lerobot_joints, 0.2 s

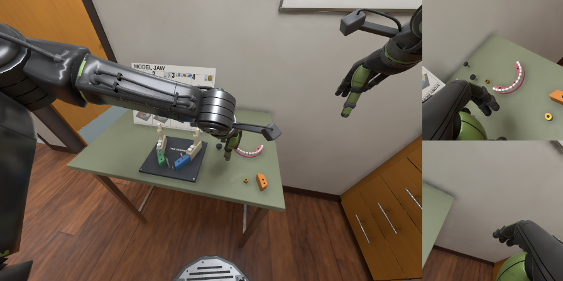R joints 122 69 -86 110 -103 104 -116, 440 -374 1156, 1 -1 -100, 87 -50 1, 96, tips 15 -12 123, 21 106 124, 4 106 125, -13 107 122, -28 104 102. L joints 119 11 -105 111 77 -63 82, 409 -81 1011, -2 1 -100, -90 43 2, 40, tips 15 -20 124, 24 -74 125, 6 -74 125, -10 -40 66, -22 -39 60. Torso joints 382. Base. Head -3 44. Camera 104 -6 1354, 72 -3 -70, -5 -100 0
{"right_j1.pos": 122.2, "right_j2.pos": 69.0, "right_j3.pos": -86.3, "right_j4.pos": 110.1, "right_j5.pos": -103.5, "right_j6.pos": 103.9, "right_j7.pos": -116.3, "right_grip.pos": 100, "right_thumb_x.pos": 15.0, "right_thumb_y.pos": -12.0, "right_thumb_z.pos": 123.1, "right_index_x.pos": 21.1, "right_index_y.pos": 105.6, "right_index_z.pos": 124.2, "right_middle_x.pos": 4.0, "right_middle_y.pos": 106.3, "right_middle_z.pos": 125.3, "right_ring_x.pos": -12.5, "right_ring_y.pos": 106.7, "right_ring_z.pos": 121.6, "right_little_x.pos": -28.1, "right_little_y.pos": 104.4, "right_little_z.pos": 102.2, "left_j1.pos": 118.7, "left_j2.pos": 11.1, "left_j3.pos": -104.6, "left_j4.pos": 111.3, "left_j5.pos": 76.7, "left_j6.pos": -62.9, "left_j7.pos": 82.0, "left_grip.pos": 41, "left_thumb_x.pos": 14.9, "left_thumb_y.pos": -19.5, "left_thumb_z.pos": 124.3, "left_index_x.pos": 24.2, "left_index_y.pos": -74.0, "left_index_z.pos": 125.4, "left_middle_x.pos": 6.2, "left_middle_y.pos": -74.5, "left_middle_z.pos": 125.0, "left_ring_x.pos": -10.1, "left_ring_y.pos": -40.3, "left_ring_z.pos": 65.8, "left_little_x.pos": -21.5, "left_little_y.pos": -39.1, "left_little_z.pos": 59.5, "t1.pos": 382.0, "forward.pos": 0.0, "left.pos": 0.0, "turn_left.pos": 0.0, "pan.pos": -2.6, "tilt.pos": 44.2}

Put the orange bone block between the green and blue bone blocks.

{"right_j1.pos": 122.2, "right_j2.pos": 69.0, "right_j3.pos": -86.3, "right_j4.pos": 110.1, "right_j5.pos": -103.5, "right_j6.pos": 103.9, "right_j7.pos": -116.4, "right_grip.pos": 100, "right_thumb_x.pos": 14.9, "right_thumb_y.pos": -12.0, "right_thumb_z.pos": 123.1, "right_index_x.pos": 21.1, "right_index_y.pos": 105.6, "right_index_z.pos": 124.3, "right_middle_x.pos": 3.9, "right_middle_y.pos": 106.3, "right_middle_z.pos": 125.3, "right_ring_x.pos": -12.6, "right_ring_y.pos": 106.7, "right_ring_z.pos": 121.6, "right_little_x.pos": -28.2, "right_little_y.pos": 104.3, "right_little_z.pos": 102.2, "left_j1.pos": 115.4, "left_j2.pos": 10.0, "left_j3.pos": -102.3, "left_j4.pos": 107.8, "left_j5.pos": 79.5, "left_j6.pos": -54.7, "left_j7.pos": 63.7, "left_grip.pos": 42, "left_thumb_x.pos": 15.1, "left_thumb_y.pos": -18.8, "left_thumb_z.pos": 124.3, "left_index_x.pos": 24.2, "left_index_y.pos": -74.1, "left_index_z.pos": 125.4, "left_middle_x.pos": 6.1, "left_middle_y.pos": -74.5, "left_middle_z.pos": 125.0, "left_ring_x.pos": -10.1, "left_ring_y.pos": -40.2, "left_ring_z.pos": 65.8, "left_little_x.pos": -21.2, "left_little_y.pos": -39.1, "left_little_z.pos": 58.7, "t1.pos": 381.9, "forward.pos": 0.0, "left.pos": -0.1, "turn_left.pos": 0.0, "pan.pos": -2.6, "tilt.pos": 44.2}
